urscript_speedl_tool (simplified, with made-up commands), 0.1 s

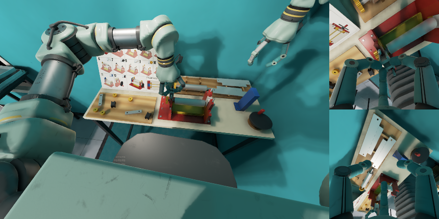R 418 282 458, 0 100 0, -12 0 -99, 66, tips 0 -41 147, 36 21 146, -36 20 146. L 26 379 359, 14 99 -1, 98 -14 -13, 16, tips 0 22 134, 8 -9 130, -10 -9 130. Base. Camera 511, 0 83 56, 100 0 0

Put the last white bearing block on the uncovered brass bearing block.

right: speedl(in_tool([0.000, 0.000, 0.000, 0.00, 0.00, 0.00]), a=5)
right: rq_move(135)
right: set_thumb([0.000, 0.000, 0.000])
right: set_index([0.000, 0.000, 0.000])
right: set_middle([0.000, 0.000, 0.000])
left: speedl(in_tool([0.000, -0.004, 0.025, 0.00, 0.00, 0.00]), a=5)
left: rq_move(253)
left: set_thumb([0.000, 0.000, 0.000])
left: set_index([0.000, 0.000, 0.000])
left: set_middle([0.000, 0.000, 0.000])
set_base([0.000, 0.000, 0.00])
